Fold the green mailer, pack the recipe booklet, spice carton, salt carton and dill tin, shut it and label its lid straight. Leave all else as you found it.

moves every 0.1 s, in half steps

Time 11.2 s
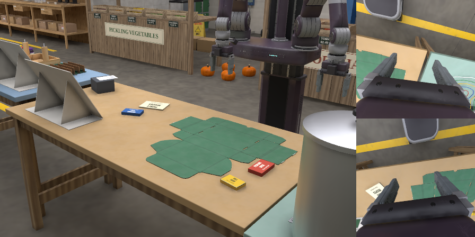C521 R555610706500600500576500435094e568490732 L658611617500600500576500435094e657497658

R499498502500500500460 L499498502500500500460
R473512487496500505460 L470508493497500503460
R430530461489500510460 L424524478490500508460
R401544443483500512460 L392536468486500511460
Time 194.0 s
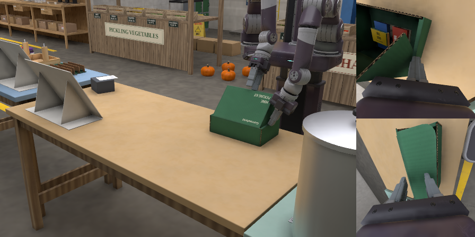C521 R581614644467587462556550566046e600499689 L596642609464592517570538440000e630524618

R494544495
R491544491497500503500
R491544491490500508500
R495542496484500515500
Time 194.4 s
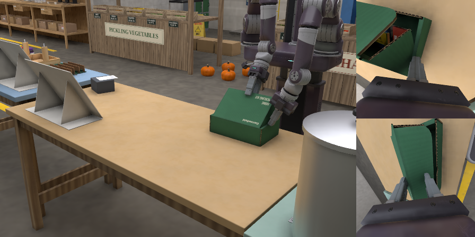C521 R579624643465585460555553564046e600508684 L596642609464592517570539440000e630524618

R500540500478500519500
R505538504475500521500
R509536509475500521500
R512526512
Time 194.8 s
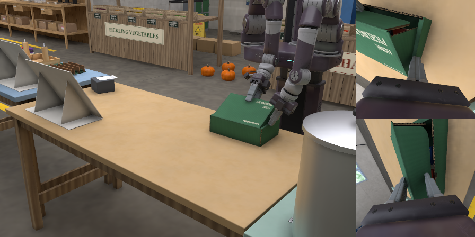C521 R580631644455573448547569555047e607523681 L596642609464592517570539440000e630524618

R513514515503498497500
R513506515517498486500
R511504514525500479500
R509508513525500479500
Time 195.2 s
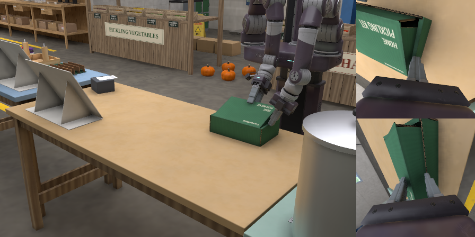C521 R583634647460578453551562560046e606520681 L596642609464592517570539440000e630524618

R507518510522500481500
R505530509515500487500
R506540507e496530494 Le494512499
R503538503
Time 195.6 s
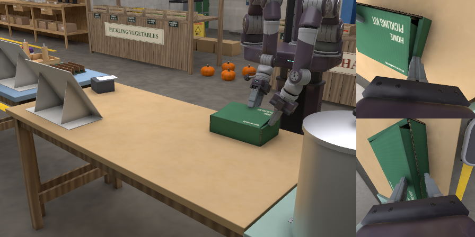C521 R585640649467586461556551566046e603522680 L596642609464592517570539440000e630524618

R501526503
R500516500
R500516500
R500512500
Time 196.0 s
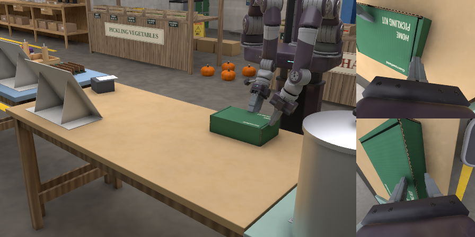C521 R585645649467586461556551566046e604526678 L596642609464592517570539440000e630524618

hold
hold
R497456501501500498488 L499478502
R488418501 L499448502
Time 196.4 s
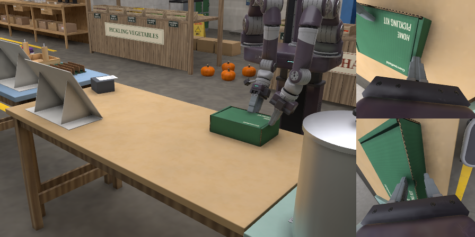C521 R585642649467586462556550566034e604524680 L596640609465592517571538441000e630522619

R449424510496500498500 L499450502
R408452519492498498500
R384474528487500499500
R378484532486502502500
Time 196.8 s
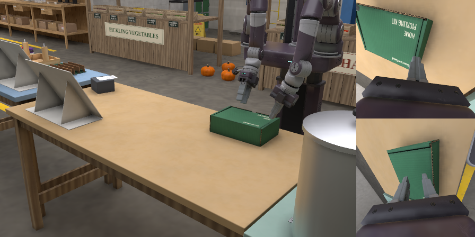C521 R568631652469585457556553564034e589514689 L596634609465592516571538440000e632517621

R380488541485504509500
R383490549487506514500
R385492559492510518500
R386496566494514522500
